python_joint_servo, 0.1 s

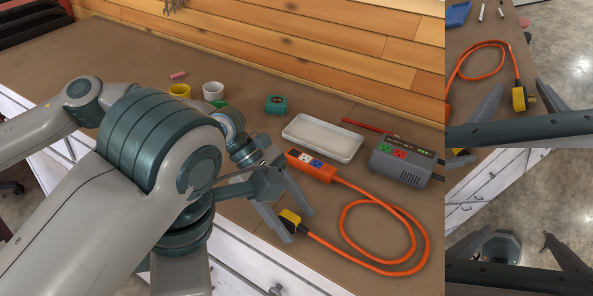R joints 127 14 -96 49 -64 115 -141, 668 -146 222, 0 0 -100, 0 -100 0, 128. L joints 107 24 -107 59 126 -43 -24, 895 84 29, 51 -57 -65, -75 -66 0, 77. Torso joints 463. Camera 688 -334 643, 9 74 -67, 99 -14 -2
right.servo_j([2.210, 0.247, -1.669, 0.862, -1.121, 2.009, -2.456])
right.gripper.move(0.128)
left.servo_j([1.873, 0.422, -1.864, 1.030, 2.203, -0.745, -0.417])
left.gripper.move(0.077)
torso.move(0.463)

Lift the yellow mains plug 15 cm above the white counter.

left.servo_j([1.871, 0.420, -1.864, 1.028, 2.201, -0.742, -0.416])
